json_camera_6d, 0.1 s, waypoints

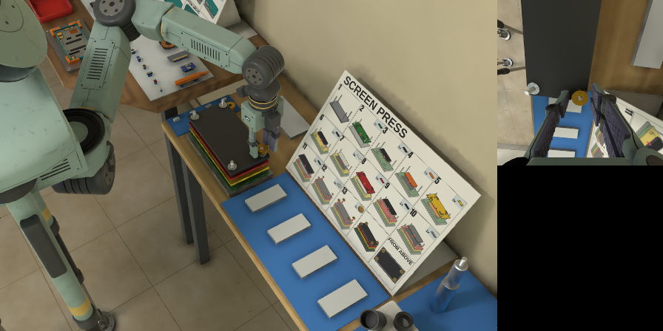R 32 -47 1330, 1 64 77, 79 -47 38, 36. Camera 1099, -1 -64 -77
{"arm": {"position": [0.032, -0.047, 1.330], "rotation": [-0.608, -0.608, 0.512, 0.794, -0.473, 0.382], "gripper": 0.036}}

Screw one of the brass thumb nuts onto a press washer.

{"arm": {"position": [0.032, -0.047, 1.330], "rotation": [-0.599, -0.611, 0.517, 0.801, -0.465, 0.378], "gripper": 0.014}}
